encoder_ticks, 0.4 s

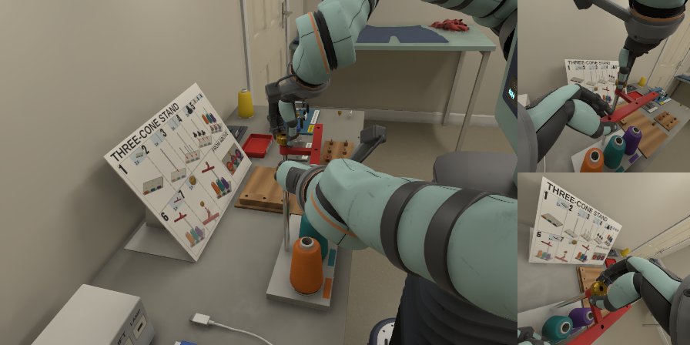R joints 123 5 -96 67 136 -119 171, 457 109 304, 0 0 -100, 65 -76 0, 23, tips 13 22 105, 20 57 106, 5 57 105. L joints 64 97 -77 129 150 -12 6, 397 185 278, -15 -80 -58, -98 18 0, 12, tips 12 -24 105, 20 -48 105, 5 -49 105. Torso joints 301. Base. Camera 325 627 587, 28 -78 -55, -95 -29 -7
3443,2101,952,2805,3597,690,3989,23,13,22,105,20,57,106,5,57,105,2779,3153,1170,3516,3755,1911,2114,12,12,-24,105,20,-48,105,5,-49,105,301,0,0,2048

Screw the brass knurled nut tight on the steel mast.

3359,2201,1059,2984,3355,762,3784,29,13,18,104,20,61,106,6,61,105,2702,3132,1277,3470,3796,1814,2109,0,14,-33,103,19,-45,104,5,-44,103,301,0,0,2048
